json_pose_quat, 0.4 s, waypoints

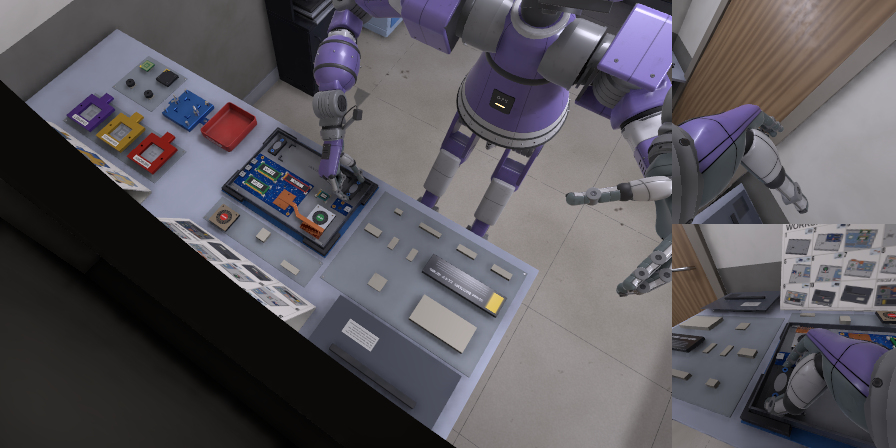R 331 -224 30, -3 63 -78, 100 1 -4, 35, tips 19 12 124, 14 78 125, 6 45 63, -10 43 56. L 486 247 576, 79 -56 -24, -56 -82 5, 96, tips 15 12 123, 21 -106 124, 4 -106 125, -13 -107 122. Base. Camera 848 133 1089, -35 -28 -90, -58 81 -3
{"right": {"position": [0.331, -0.224, 0.030], "rotation": [0.248, -0.668, -0.666, -0.222], "gripper": 0.035, "thumb": [0.019, 0.012, 0.124], "index": [0.014, 0.078, 0.125], "middle": [0.006, 0.045, 0.063], "ring": [-0.010, 0.043, 0.056]}, "left": {"position": [0.486, 0.247, 0.576], "rotation": [0.199, 0.757, -0.219, 0.582], "gripper": 0.096, "thumb": [0.015, 0.012, 0.123], "index": [0.021, -0.106, 0.124], "middle": [0.004, -0.106, 0.125], "ring": [-0.013, -0.107, 0.122]}, "base": [0.000, 0.000, 0.000]}

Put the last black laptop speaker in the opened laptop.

{"right": {"position": [0.331, -0.224, 0.026], "rotation": [0.247, -0.668, -0.666, -0.222], "gripper": 0.019, "thumb": [0.017, 0.023, 0.123], "index": [0.016, 0.068, 0.125], "ring": [-0.010, 0.042, 0.056]}}
